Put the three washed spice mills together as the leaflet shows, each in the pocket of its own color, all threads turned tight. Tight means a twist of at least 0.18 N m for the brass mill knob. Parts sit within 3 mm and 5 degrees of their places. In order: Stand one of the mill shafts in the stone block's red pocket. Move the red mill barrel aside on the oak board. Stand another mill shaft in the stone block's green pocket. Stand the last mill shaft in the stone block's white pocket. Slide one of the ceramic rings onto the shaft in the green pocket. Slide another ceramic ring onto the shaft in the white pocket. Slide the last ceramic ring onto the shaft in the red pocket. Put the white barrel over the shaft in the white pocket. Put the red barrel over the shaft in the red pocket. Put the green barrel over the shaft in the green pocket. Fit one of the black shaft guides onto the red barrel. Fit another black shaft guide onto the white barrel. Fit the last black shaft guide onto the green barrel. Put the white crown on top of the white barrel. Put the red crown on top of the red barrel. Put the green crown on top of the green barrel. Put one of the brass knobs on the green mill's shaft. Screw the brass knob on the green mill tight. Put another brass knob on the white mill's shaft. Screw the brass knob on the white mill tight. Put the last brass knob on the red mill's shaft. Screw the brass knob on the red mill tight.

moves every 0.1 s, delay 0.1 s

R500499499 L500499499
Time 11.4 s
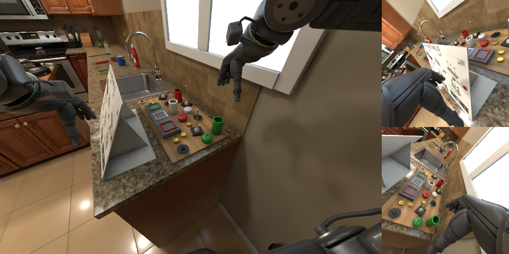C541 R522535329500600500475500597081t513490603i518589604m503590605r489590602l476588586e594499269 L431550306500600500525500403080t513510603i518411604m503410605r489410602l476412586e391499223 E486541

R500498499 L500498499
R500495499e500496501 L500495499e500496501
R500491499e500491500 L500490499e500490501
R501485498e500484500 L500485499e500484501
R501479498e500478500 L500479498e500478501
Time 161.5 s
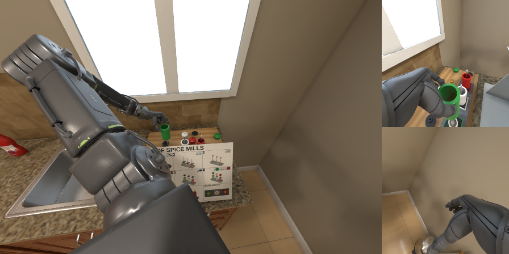C542 R603535233500600500585500553081t513490603i518589604m503590605r489590602l476588586e569498146 L461610371544584468442500419028t512488604i513433605m506462552r491464547l481465542e420520318 E558542

L500530499
L500541498
L500550498e496538515
L500553498
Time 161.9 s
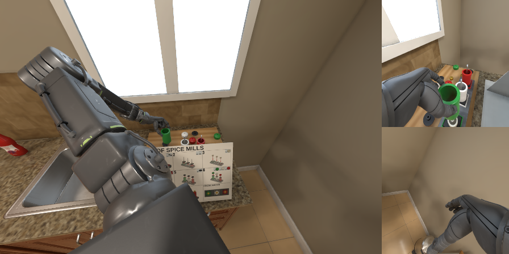C542 R603535233500600500585500553081t513490603i518589604m503590605r489590602l476588586e569498146 L461620371545584468442500419028t512488604i513433605m506462552r491464547l481465542e420526321 E558542

L500549498
L500542498
L500532498
L501525498
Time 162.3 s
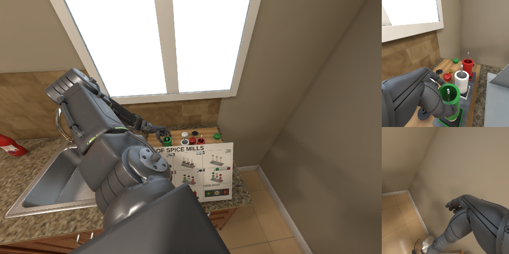C542 R603535233500600500585500553081t513490603i518589604m503590605r489590602l476588586e569498146 L462635371545583468442500419028t512488604i513433605m506462552r491464547l481465542e420538326 E558542

L501519498
L500515498
L499510498
L499505499
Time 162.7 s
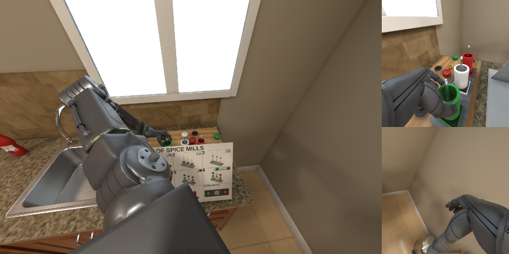C542 R603535233500600500585500553081t513490603i518589604m503590605r489590602l476588586e569498146 L462642371545584468442500419028t512488604i513433605m506462552r491464547l481465542e422544329 E558542

hold
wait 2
Lt502483497i502517497
Lt500494500i500506500
Lt500501500i500499500
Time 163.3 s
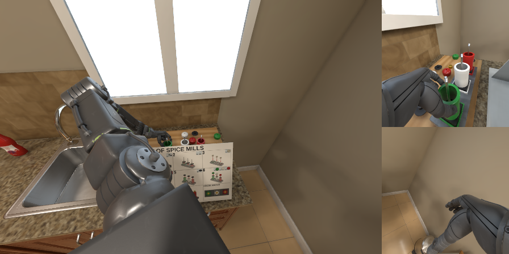C542 R603535233500600500585500553081t513490603i518589604m503590605r489590602l476588586e569498146 L462643371544584468442500418028t512488604i513433605m506462552r491464547l481465542e422545330 E558542

Lt500501500i500499500
Lt500501500i500498500
Lt500502500i500498500
Lt500506500i500495500m500500502r500501501l500500501
Lt500504500i500496500m500501505r500501503l501502502
Li500499500r500501506l500501503
Lm500500505r500501505l501501505
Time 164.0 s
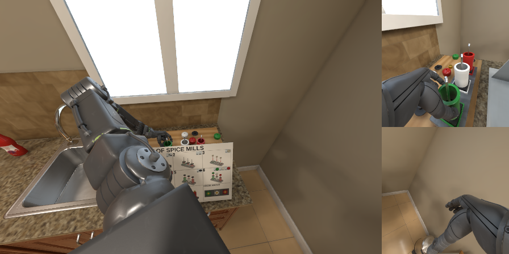C542 R603535233500600500585500553081t513490603i518589604m503590605r489590602l476588586e569498146 L462643371544584468442500418037t512494604i513427606m506462554r491465548l481465543e422545330 E558542

Lm500500505l501501504
Lr500500502l500500503
Lm499501503r500500502
Ll500500502
